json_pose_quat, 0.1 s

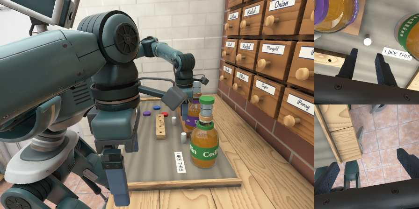R 310 -318 234, 0 0 -100, 0 -100 0, 110. L 464 60 143, 0 0 -100, 2 -100 0, 34. Base. Camera 371 -546 443, -2 93 -38, 100 0 -5
{"right": {"position": [0.310, -0.318, 0.234], "rotation": [0.000, -1.000, 0.000, 0.000], "gripper": 0.110}, "left": {"position": [0.464, 0.060, 0.143], "rotation": [0.002, -1.000, -0.009, 0.000], "gripper": 0.034}, "base": [0.000, 0.000, 0.000]}

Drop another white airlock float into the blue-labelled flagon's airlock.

{"right": {"position": [0.310, -0.318, 0.233]}, "left": {"position": [0.463, 0.058, 0.106], "rotation": [0.000, -1.000, -0.009, -0.001]}}
